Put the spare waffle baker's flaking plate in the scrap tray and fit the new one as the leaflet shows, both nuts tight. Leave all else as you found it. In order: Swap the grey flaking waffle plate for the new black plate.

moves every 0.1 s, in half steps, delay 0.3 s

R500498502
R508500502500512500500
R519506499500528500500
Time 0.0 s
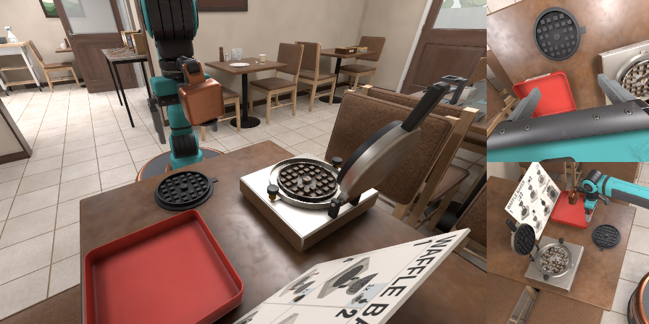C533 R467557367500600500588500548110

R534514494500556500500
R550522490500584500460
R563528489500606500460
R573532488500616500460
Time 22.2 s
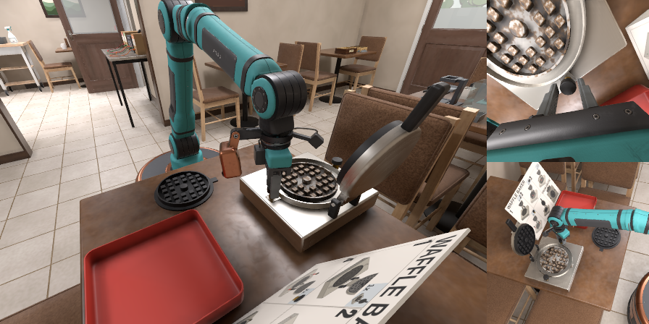C533 R515591356500600500488500401038

R500496500500458500483
R500498502500396500500
R498498501500374500500
R498498501500368500500
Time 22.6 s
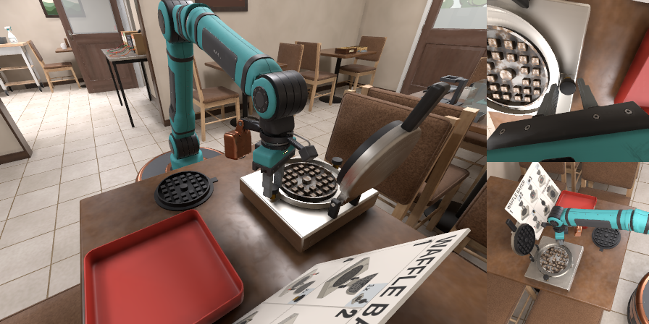C533 R515591356500600500441500420036

R498498501500368500500
R500498502500368500500
R500498502500368500500
R500498502500368500500
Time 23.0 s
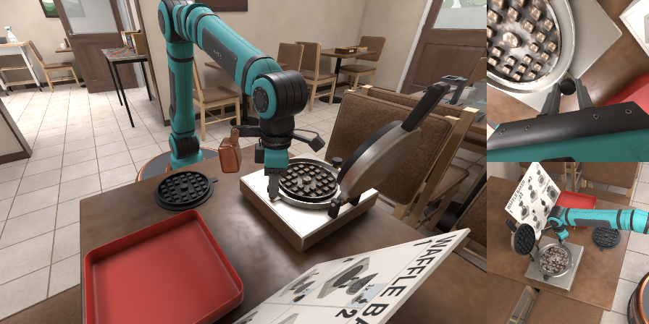C533 R515591356500600500521500402029

R498498501500368500500
R498498501500368500500
R498498501500368500500
R498498501500368500500
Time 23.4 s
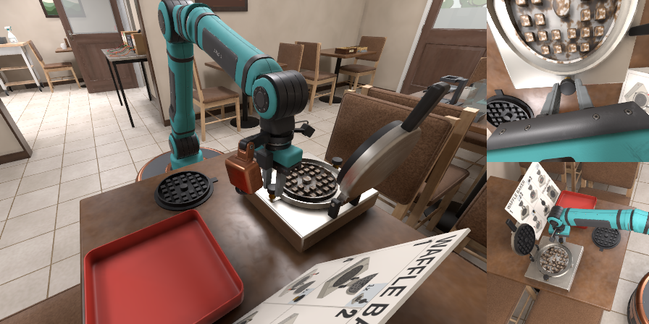C533 R515591356500600500585500447029

R500498502500384500500
R500498502500458500500
R498498501500542500510
R498498501500602500509
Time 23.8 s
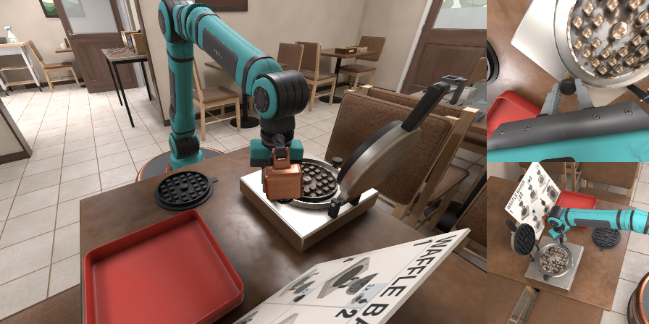C533 R515590356500600500599500514029

R498498501500626500500
R500498502500632500500
R500498502500632500500
R500498502500632500500
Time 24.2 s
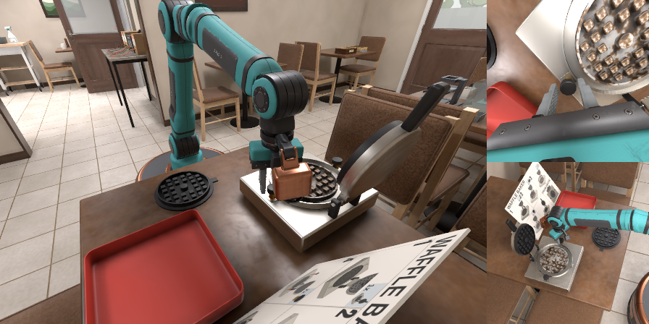C533 R515591356500600500598500482038

R500496500500632502500
R500496500500632502500
R500496500500632500500
R500498502500632500500
